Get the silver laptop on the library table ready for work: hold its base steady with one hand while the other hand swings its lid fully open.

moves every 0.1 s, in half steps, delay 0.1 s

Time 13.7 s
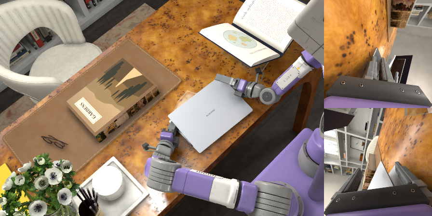C558 R507850491419516556538588530094e606788471 L451861448522534591508406533017e453779356

R549508436507500490500 L504516501497500497540
R549508428508500489500 L503514500501500496540
R551504429508498489500 L503510500503498494540
R541484459514488489500 L503508500503500494540
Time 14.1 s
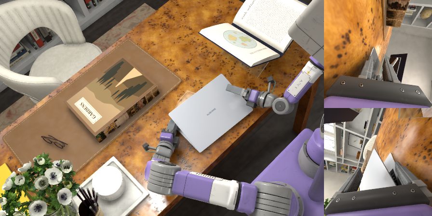C558 R518851476420519556545582535094e611788470 L451859448523525594505403524036e452782354

R527464490518478487500 L503508500503500494540
R514452503521472484500 L503510500503500494540
R503448500521470484500 L501512499501502493540
R491450492521470484500 L501514499500502494533
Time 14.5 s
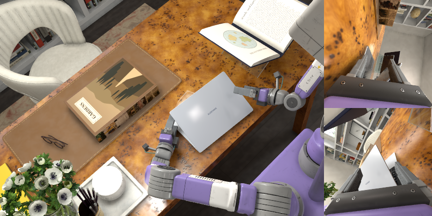C558 R522841474412520544544571555094e615770467 L450854448524514596502401513069e451785352

R482452487520470486500 L503518500499502496500
R473456482520470486500 L503522500497502497500
R467460479521472484500 L501524501494502497500
R462466476521472484500e479446482 L503526503494500497500
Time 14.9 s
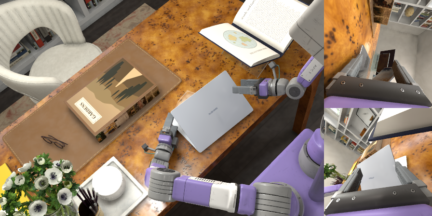C558 R518832469407525528537556574094e612754463 L450852448525508596501400508087e451786351

R458470475520470486500e477452483
R456474473521470484500e474458483
R455478472521472484500
R453482473521472484500
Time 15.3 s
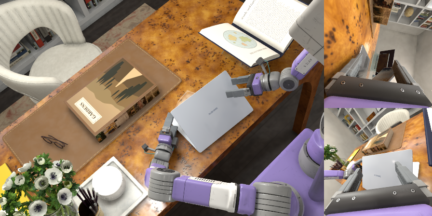C558 R509825463406532512525539589094e606745459 L450852448525507597500400508088e451786351

R453484473518472484500 L503528503493502499500
R453488473518472484500
R450490473521472484500
R450492473521470484500
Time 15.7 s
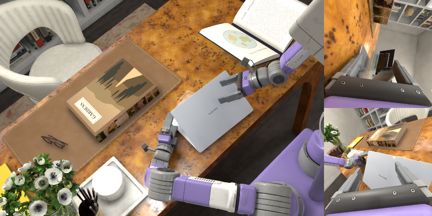C558 R500822457409541499511525596094e601740457 L450852448525508596500400508088e451786352

R450494473521470484500
R450498476520470486500
R450500476518472484500
R453502482518474484500
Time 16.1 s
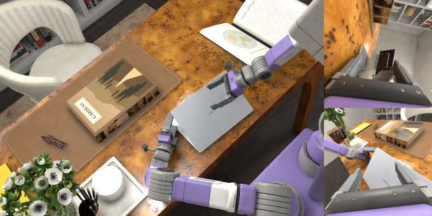C558 R489821450417554486488508599094e593740457 L450852448525508596500400508088e451786352

R455504483518476487500
R455508483518476487500
R452510480520472486500
R450514485521470484500
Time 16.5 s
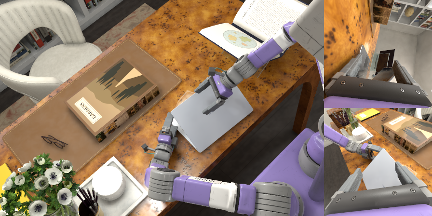C558 R479822446426564479470496595094e577734450 L450852448525508596500400508088e451786352

R450518487521472484500
R453526493521472484500
R456534499520472483500
R463536506518474484500
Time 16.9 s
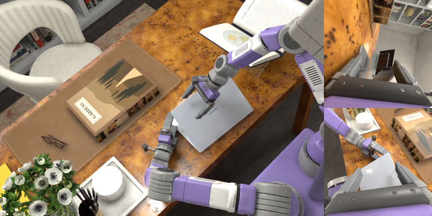C558 R470827444439575475449486585094e558733440 L450852448525508596500400508088e451786352

R475534511517478489500
R486526511510486493500
hold
hold
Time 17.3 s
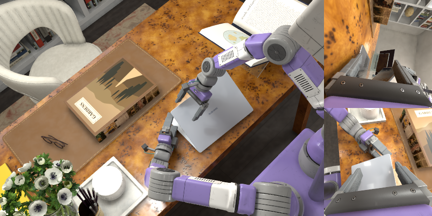C558 R466832445446581475439483577094e550737438 L450852448525508596500400508088e451786352

hold
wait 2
R496504504
R494504506
hold
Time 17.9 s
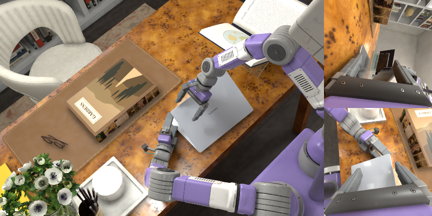C558 R466832445446580475439483578094e550737438 L450852448525508596500400508088e451786352

hold
hold
R499524516500502500500
R500540525
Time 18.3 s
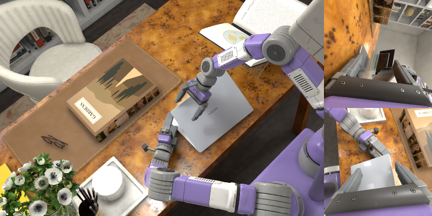C558 R466833446446580476440483578094e550738439 L450852448525508596500400508088e451786352

R504538516
R507522496
R511508483
R513496482500502497500
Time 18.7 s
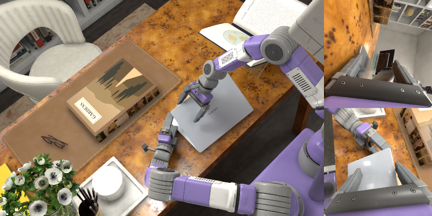C558 R467838447445580476440482578094e550740441 L450852448525507596500400508089e451786352

R518484476499500496500
R525472466496500493500
R530462456494500489500
R535456450493498484500
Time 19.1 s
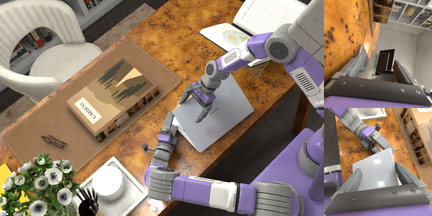C558 R471831442448582477441484579094e553733436 L450852448526507596499400508089e451786352

R541452442491498483500
R544454436493500482500
R548458432493500482500
R549464428491498483500
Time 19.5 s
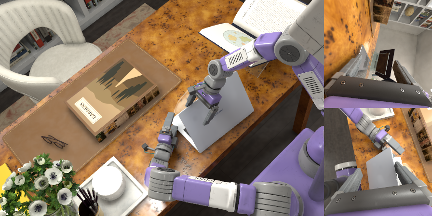C558 R479822433456586476440492580094e556724427 L451852448526507596499400508089e451786352

R551472426491498483500
R552478425493498482500
R554486423493496482500
R554494423493496482500
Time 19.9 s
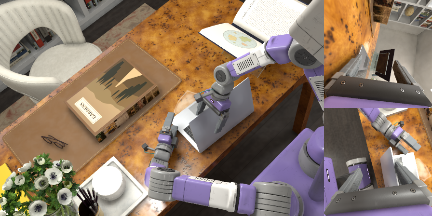C558 R491815416467590472440503580094e565715415 L451852448526507596499400508089e451786352

R552504425493498482500
R554512426493498482500
R552522428491496483500
R552530431491496483500
